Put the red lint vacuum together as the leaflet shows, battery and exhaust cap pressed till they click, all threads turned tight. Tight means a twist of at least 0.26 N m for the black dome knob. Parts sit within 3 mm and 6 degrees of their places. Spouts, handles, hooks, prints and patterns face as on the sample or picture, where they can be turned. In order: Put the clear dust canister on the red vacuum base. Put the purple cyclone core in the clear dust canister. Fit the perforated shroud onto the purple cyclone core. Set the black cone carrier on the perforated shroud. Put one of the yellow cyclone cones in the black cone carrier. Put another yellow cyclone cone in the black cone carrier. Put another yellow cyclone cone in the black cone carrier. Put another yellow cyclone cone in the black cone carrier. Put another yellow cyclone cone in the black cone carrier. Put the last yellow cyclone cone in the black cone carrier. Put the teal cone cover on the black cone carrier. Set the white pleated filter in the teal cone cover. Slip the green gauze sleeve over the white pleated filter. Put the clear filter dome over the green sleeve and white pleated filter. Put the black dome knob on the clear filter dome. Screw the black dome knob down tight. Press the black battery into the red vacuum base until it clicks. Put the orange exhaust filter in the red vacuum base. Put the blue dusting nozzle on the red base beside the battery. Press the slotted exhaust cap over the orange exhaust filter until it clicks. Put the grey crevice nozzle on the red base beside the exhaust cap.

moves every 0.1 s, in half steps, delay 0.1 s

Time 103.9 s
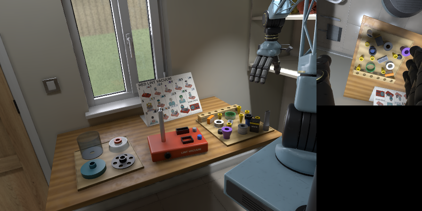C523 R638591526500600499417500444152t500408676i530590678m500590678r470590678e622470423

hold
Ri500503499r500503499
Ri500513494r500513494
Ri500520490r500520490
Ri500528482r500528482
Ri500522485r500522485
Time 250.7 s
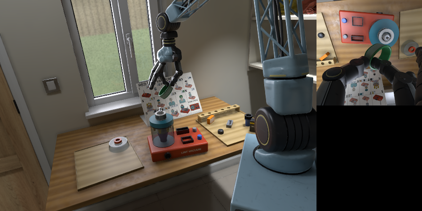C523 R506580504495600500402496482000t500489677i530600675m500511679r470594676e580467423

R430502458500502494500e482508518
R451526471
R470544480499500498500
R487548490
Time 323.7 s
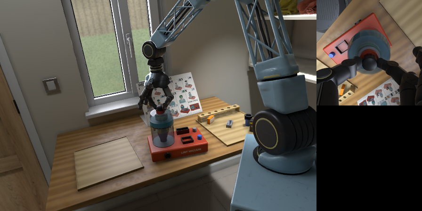C523 R493606495500600500414500550025t500475675i530595676m500524677r470597676e568472434

R502498504500582500500
R502498504500580500500
R503498503500580500500
R504498505500582500500
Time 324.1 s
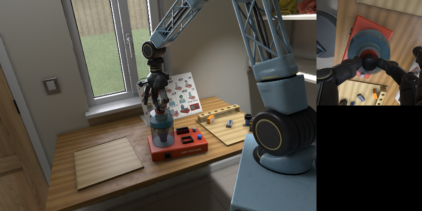C523 R493606495500600500463500593025t500475675i530595676m500523677r470597676e564472431

R504498505500582500500e493498494
R503498503498582501500
R503498503498580501500
R503498503499580498500
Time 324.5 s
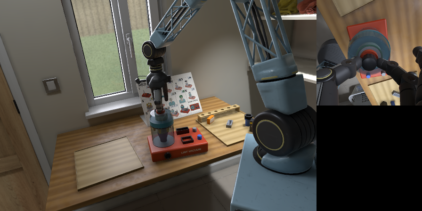C523 R493606496499600500514500599025t500474675i530595676m500523677r470597676e562471430

R505498502499582498500
R505498502500582500500
R505498502500580500500
R504498500500580500500
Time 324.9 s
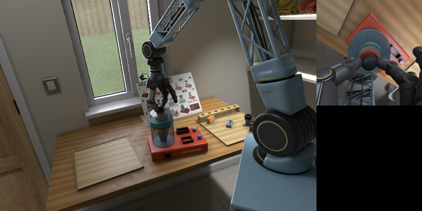C523 R493606496500600500567500574025t500474675i530595676m500523677r470597676e559471427

R503498501500582500500
R503498501500582500500
R503498501498580501500e496500495
R503498501498580501500
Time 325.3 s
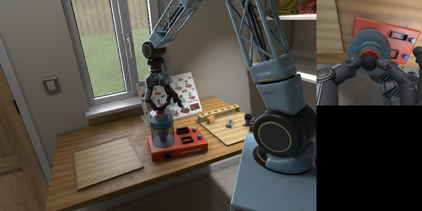C523 R493606496500600500597500524025t500474675i530595676m500523677r470597676e557471425

R503498501500572500500
R503498501500542500500
R503498501500514500500
hold
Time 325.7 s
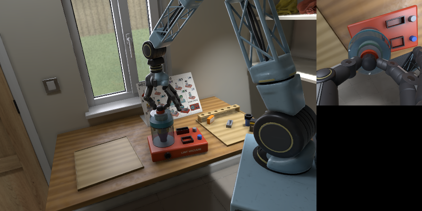C523 R493606496499600500599501484025t500474675i530595676m500523677r470597676e556471424

hold
R503498501500502500500t500517494m500475490
R503498501500504500500t500504499m500494498
R503498501500504500500t500499500m500500501
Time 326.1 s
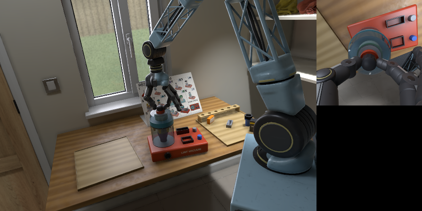C523 R493606496500600500598500483026t500473675i530595676m500523677r470597676e556471424

Rm500501500
Rt500500499
R500500500500494500500t500500499m500501499
R500500500500464500500t500497499m500503499
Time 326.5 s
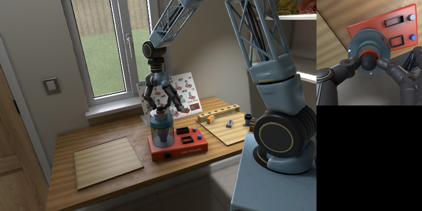C523 R493606496500600500599500483030t500471675i530595676m500525678r470597676e556471423

R500498500500430500500t500495500i500512494m500506500r500511494
R500498500500412500500i500520489r500516490
R500500500502408499500t500497501i500520488m500504501r500516490
R500500500502408499500t500499501i500516489r500514490
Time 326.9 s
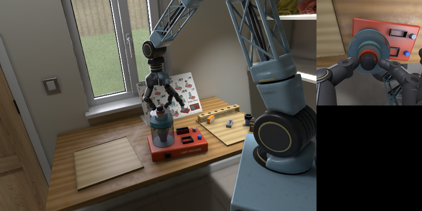C523 R493606496500600500595500531039t500467675i530609669m500530677r470608669e557471425

R499500498500410500500i500511491r500513490e517500515
R499500498500410500500i500508493r500510492
R500500500500410500500
R500500500500410500500i500503498
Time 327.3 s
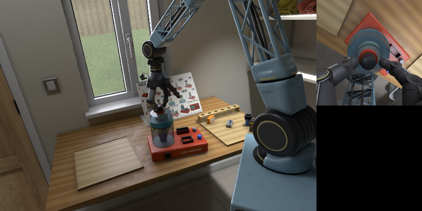C523 R493606496500600500556500583041t500466676i530622659m500531678r470623659e560471427

R500500500500410500500r500501499
R502500499500410500500r500501499
R502500499500410500500
R500500500500410500500e517502515
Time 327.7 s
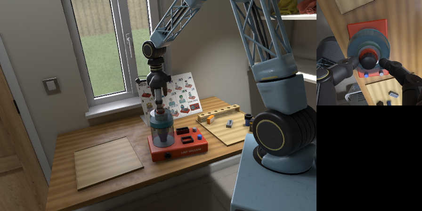C523 R493606496500600500485500599041t500466676i530625657m500531678r470624657e563471430

R500500500500410500500
R500498500502410499500
R499498498502408499500
R500500500500408500500
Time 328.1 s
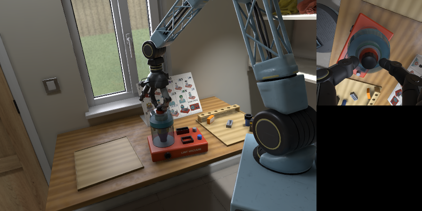C523 R493606496500600500434500575041t500466676i530625657m500531678r470625657e565472432

R501500502500410500500e519504520
R500500500500410500500
R502500499500410500500
R500500500500408500500
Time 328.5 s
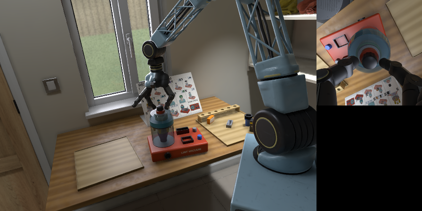C523 R493606496500600500400500510041t500466676i530624657m500531678r470625657e570473436

R500500500502408499500
R500500500502406499500e522508521
R500500500500406500500
R501500502500406500500
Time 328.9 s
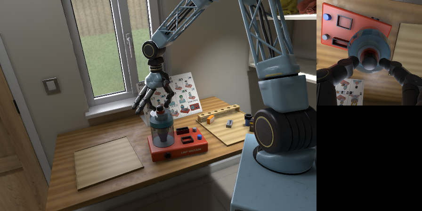C523 R493606496500600501412500452041t500466676i530624657m500531678r470625657e572474439

R500500500500406500500
R499500498502406499500
R500500500502406499500e526514532
R500500500500404500500
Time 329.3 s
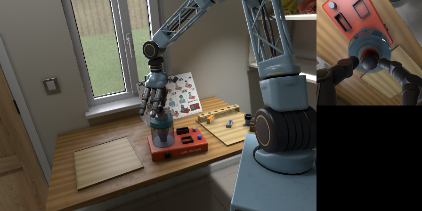C523 R493606496500600501462500407041t500466676i530624657m500531678r470625657e577476444

R500500500500402500500
R500500500500402500500
R499500498500414500500
R500500500500450500500
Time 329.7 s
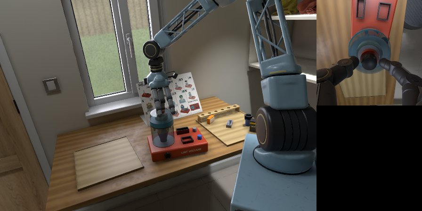C523 R493606496500600500532500405041t500466676i530624657m500531678r470625657e584479452

hold
hold
hold
R500500500500502500500t500503500m500498500
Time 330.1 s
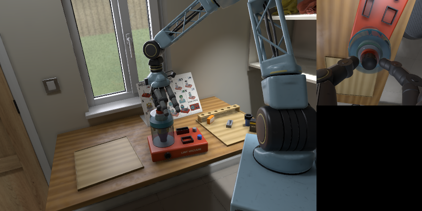C523 R493606496500600500545500410041t500466676i530624657m500531678r470625657e586481454

R499500498500504500500t500507500m500494500
Rt500510500m500491500
Rt500504500m500493500
Rt500507498i500499501m500490497r500498502
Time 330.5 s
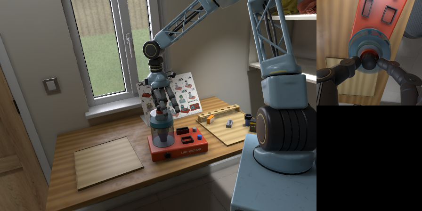C523 R493606496500600500543500410030t500472676i530624657m500526678r470625657e586481454

R500500500500506500500t500516494i500496504m500475490r500493506
R500500500500534500500t500526489i500492507m500463482
R500500500500562500500t500526489i500491507m500463482r500492506
R500498500500578500500t500527489i500492506m500461481r500492506
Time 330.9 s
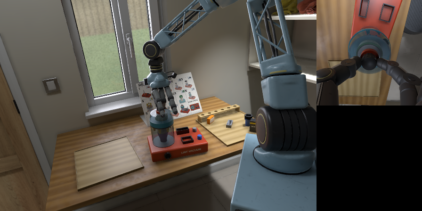C523 R493606496500600500522500402027t500474675i530618663m500524677r470618663e583479451

R502498499500582500500i500492506r500492506
R502498499500582500500i500492505r500492505e478488474
R500498500500582500500i500492505r500492505
R501498502500582500500i500493504r500492505
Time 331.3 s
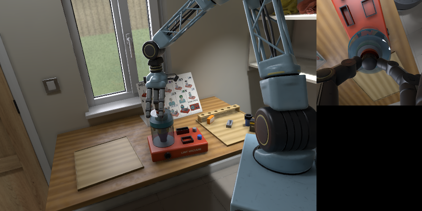C523 R493606496500600500464500407026t500474675i530608670m500524677r470608669e578476446

R502498499500580500500i500492504r500492505
R499500498500480500500i500493504r500492505
Ri500493504r500494503
Ri500494503
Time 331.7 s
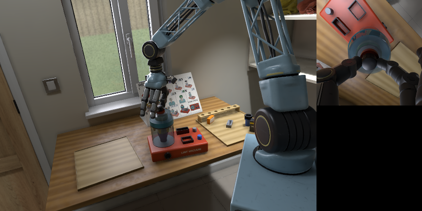C523 R493606496500600500451500413026t500475675i530601674m500524677r470600674e576475443

hold
Rr500498501
R500500500500502500500t500527488i500498500m500459479r500498501
R500500500500512500500t500528488m500458479
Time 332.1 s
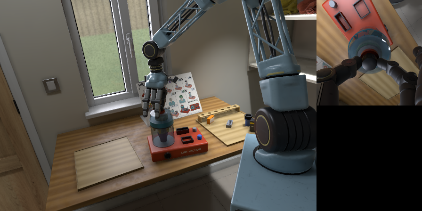C523 R493606496500600500457500410026t500475675i530596676m500524677r470597676e577476445

R500500500500520500500i500499500
R500500500500526500500r500499500
R500500500500528500500
R500500500500530500500r500499500
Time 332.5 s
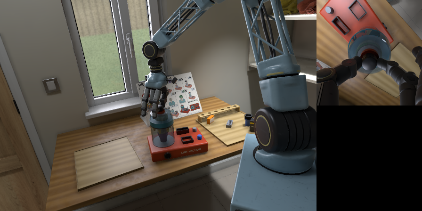C523 R493606496500600500442500419025t500475675i530594676m500523677r470595676e576475443

R500500500500532500500
R500500500500532500500
R500500500500528500500
R500500500500518500500
